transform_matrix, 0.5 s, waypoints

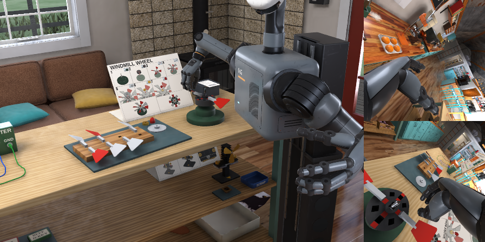R 130 -706 163, 3 -9 -100, 88 48 -2, 20, tips 16 28 123, 25 65 124, 6 65 125, -13 41 62. L 235 530 408, 89 -45 -1, -42 -84 34, 96, tips 17 13 122, 29 -106 124, 6 -107 125, -18 -107 121. Base. Camera 623 1163 772, -21 -90 -38, -97 24 -3
right matrix: -0.476 0.879 0.029 0.130 0.874 0.476 -0.093 -0.706 -0.096 -0.019 -0.995 0.163; gripper: 0.020; thumb: 0.016 0.028 0.123; index: 0.025 0.065 0.124; middle: 0.006 0.065 0.125; ring: -0.013 0.041 0.062
left matrix: 0.159 -0.421 0.893 0.235 0.300 -0.841 -0.450 0.530 0.940 0.340 -0.007 0.408; gripper: 0.096; thumb: 0.017 0.013 0.122; index: 0.029 -0.106 0.124; middle: 0.006 -0.107 0.125; ring: -0.018 -0.107 0.121
base: 0.000 0.000 0.000

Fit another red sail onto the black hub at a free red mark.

right matrix: -0.403 0.893 0.200 0.297 0.816 0.449 -0.363 -0.632 -0.414 0.017 -0.910 0.147; gripper: 0.023; thumb: 0.016 0.027 0.123; index: 0.025 0.066 0.124; middle: 0.006 0.067 0.125; ring: -0.013 0.040 0.067
left matrix: 0.159 -0.421 0.893 0.235 0.300 -0.841 -0.451 0.530 0.940 0.340 -0.007 0.408
